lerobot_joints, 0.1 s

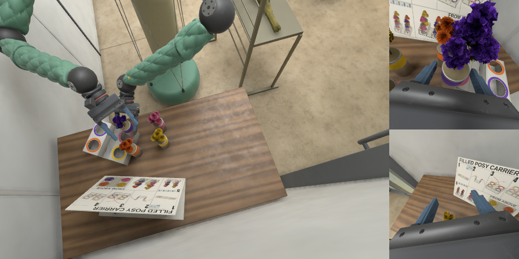R joints 56 34 -61 102 -141 52 30, 913 -31 379, 68 46 -57, 56 -83 0, 79. L joints 78 13 -122 94 6 -61 -67, 811 -123 136, 81 -21 -55, -25 -97 0, 79. Torso joints 939. Base. Camera 1168 248 1059, -32 -4 -95, 9 99 -7
{"right_j1.pos": 55.7, "right_j2.pos": 34.3, "right_j3.pos": -61.5, "right_j4.pos": 101.5, "right_j5.pos": -141.2, "right_j6.pos": 51.6, "right_j7.pos": 29.7, "right_grip.pos": 72, "left_j1.pos": 78.1, "left_j2.pos": 13.0, "left_j3.pos": -122.3, "left_j4.pos": 93.8, "left_j5.pos": 5.6, "left_j6.pos": -61.4, "left_j7.pos": -66.9, "left_grip.pos": 71, "t1.pos": 939.1, "forward.pos": 0.0, "left.pos": 0.0, "turn_left.pos": 0.0}

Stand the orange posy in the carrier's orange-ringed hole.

{"right_j1.pos": 55.7, "right_j2.pos": 34.3, "right_j3.pos": -61.5, "right_j4.pos": 101.5, "right_j5.pos": -141.2, "right_j6.pos": 51.6, "right_j7.pos": 29.7, "right_grip.pos": 72, "left_j1.pos": 78.1, "left_j2.pos": 12.9, "left_j3.pos": -122.3, "left_j4.pos": 93.8, "left_j5.pos": 5.7, "left_j6.pos": -61.5, "left_j7.pos": -67.0, "left_grip.pos": 40, "t1.pos": 939.1, "forward.pos": 0.1, "left.pos": 0.0, "turn_left.pos": 0.0}
